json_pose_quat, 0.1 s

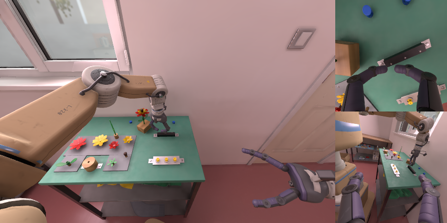R 357 -155 168, -8 97 -21, 97 12 19, 126, tips 0 -74 146, 0 74 147. L 524 239 39, 4 0 -100, -2 -100 0, 13, tips 0 15 130, 0 -15 130. Base. Camera 113 30 530, 75 29 -60, 36 -93 0
{"right": {"position": [0.357, -0.155, 0.168], "rotation": [0.416, -0.468, -0.623, -0.469], "gripper": 0.126, "thumb": [0.000, -0.074, 0.146], "index": [0.000, 0.074, 0.147]}, "left": {"position": [0.524, 0.239, 0.039], "rotation": [0.001, 1.000, -0.009, 0.019], "gripper": 0.013, "thumb": [0.000, 0.015, 0.130], "index": [0.000, -0.015, 0.130]}, "base": [0.000, 0.000, 0.000]}

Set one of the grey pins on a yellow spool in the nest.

{"left": {"position": [0.523, 0.239, 0.038]}, "base": [0.000, 0.000, -0.001]}
